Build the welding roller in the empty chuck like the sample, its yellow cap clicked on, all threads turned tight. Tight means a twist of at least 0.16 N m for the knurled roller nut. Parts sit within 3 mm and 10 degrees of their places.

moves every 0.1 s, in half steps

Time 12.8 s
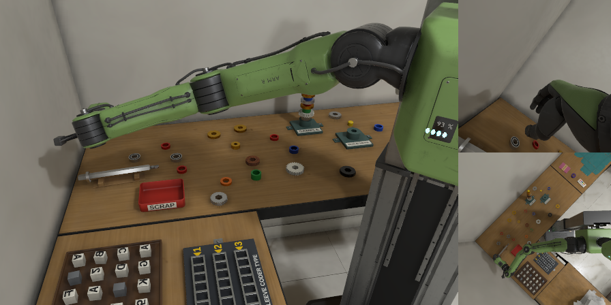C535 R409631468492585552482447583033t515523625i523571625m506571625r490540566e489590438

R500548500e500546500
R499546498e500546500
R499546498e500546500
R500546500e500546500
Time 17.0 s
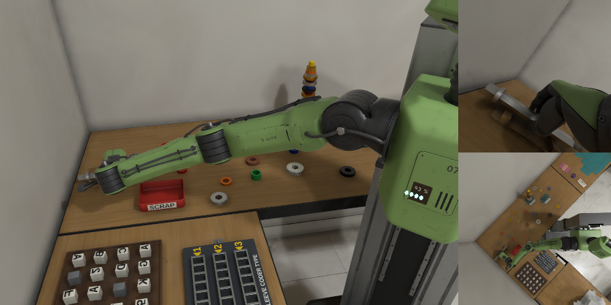C535 R408672473489586549480450584014t515532624i524561625m506561625r490540564e490623438

R499470498504502499500m499489495r500500497
R499454498504504499500
R500444497504506499500r500500497
R500446497504506499500
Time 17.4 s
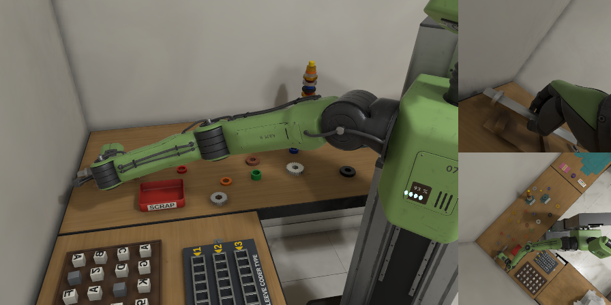C535 R408664473491585552482448583013t515532624i524561625m506561625r490540560e489620438

R500458497504504499500r500501497
R502474499
hold
Rr500501498
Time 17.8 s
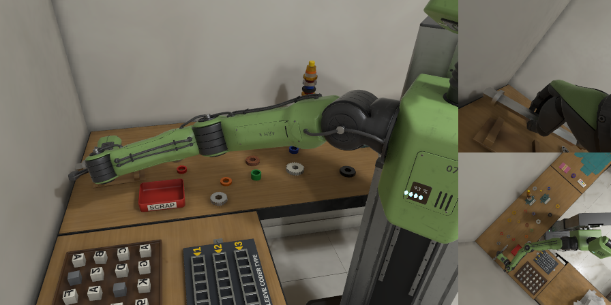C535 R408659473493584554483446582013t515532624i524560625m506561625r490541557e488618438

hold
hold
hold
hold
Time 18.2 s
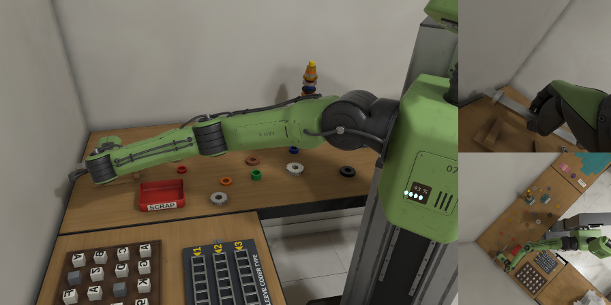C535 R408659473493584554483446582013t515532624i524560625m506561625r490542556e488618438

hold
hold
R500492497
R500484497e499488498
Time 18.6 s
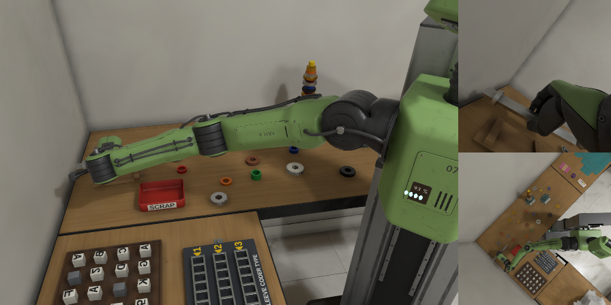C535 R408659473493584554483446582013t515532624i524560625m506561625r490542556e488618438

R502472499e500476500
R503462498e500466500
R503454498e500458500
R502444499e497452500
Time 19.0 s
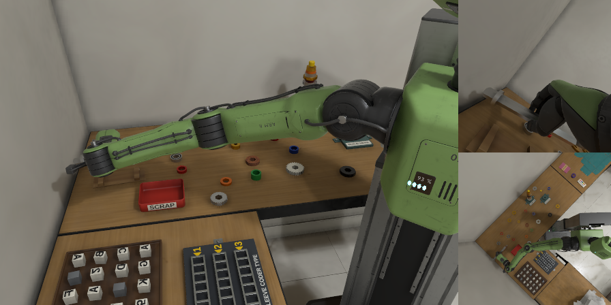C535 R408652473493584554483446582013t515532624i524560625m506561625r490542556e488612438

R502436499e497448500
R502438499e497450500
R503446498e499452498
R504450499e500454500
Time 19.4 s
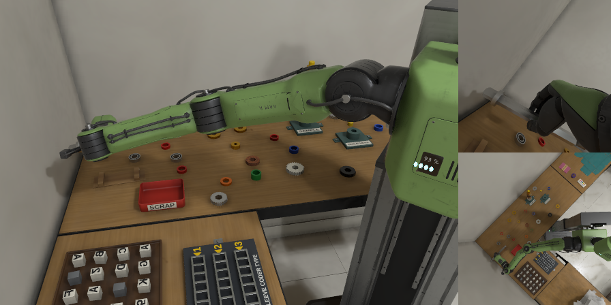C535 R407641473493584554483446582013t515532624i524560625m506561625r490542556e488601439

R503450498e500454500
R502450499e500454500
R502450499e499454498
R504448499e500454500
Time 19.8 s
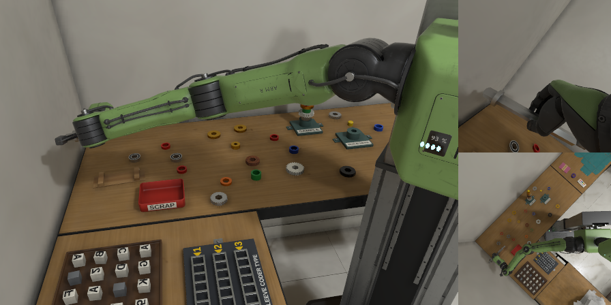C535 R407631473493584554483446582013t515532624i524560625m506561625r490542556e488591438

R503448498e500454500
R503448498e500454500
R502446499e499452498
R502450499e500454500
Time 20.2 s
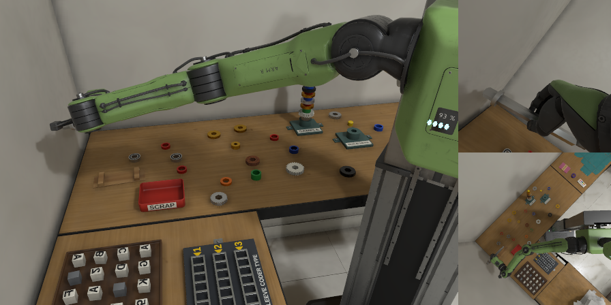C535 R407621473493584554483446582013t515532624i524560625m506561625r490542556e488581439

R504450499e500454500
R504452499e500454500
R503454498e500456500
R503464498e502464499
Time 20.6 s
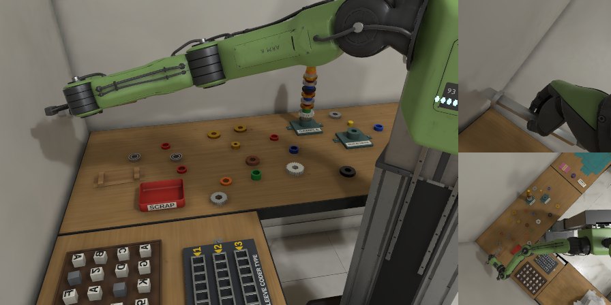C535 R407613473493584554483446582013t515532624i524560625m506561625r490542556e488571439

R502478499e502478499
R502488499
R500494497
hold
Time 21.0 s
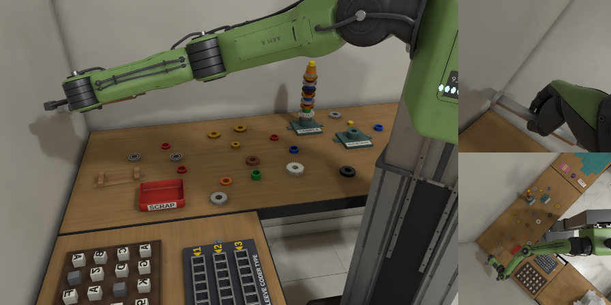C535 R408610473493584554483446582013t515532624i524560625m506561625r490542556e489569438

hold
hold
R511496482504496492500
R521500464510490483500
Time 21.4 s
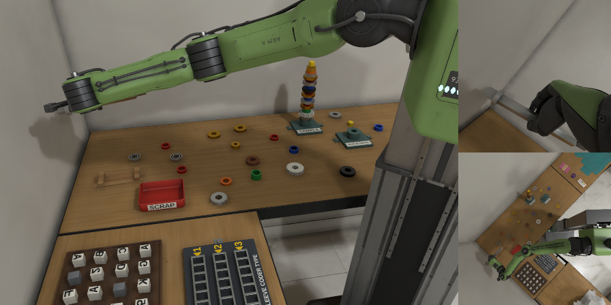C535 R408609472494584554481446582013t515532624i524561625m506561625r490542556e489569439

R527502452516482478500
R526500445516478478500
R520496440513474478500
R511492439510472480500
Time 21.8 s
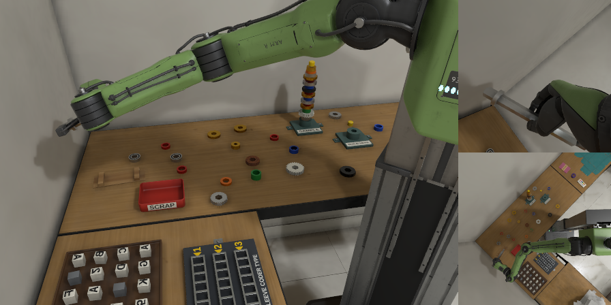C535 R413610460498577563456442569013t515532624i524560625m506561625r490542556e491570442

R503486438510470483500
R497482437508468484500
R496480435508466484500
R497482437506466485500
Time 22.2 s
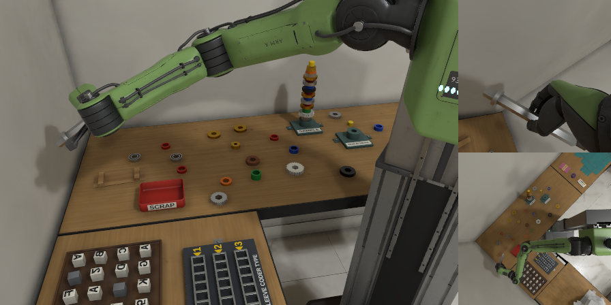C535 R413607447491574567435445552013t515532624i524560625m506561625r490542556e492568445

R500484437508466487500
R505484436509466488500t504525490i498488496r500501500
R509484436509466488500
R512486436509466488500
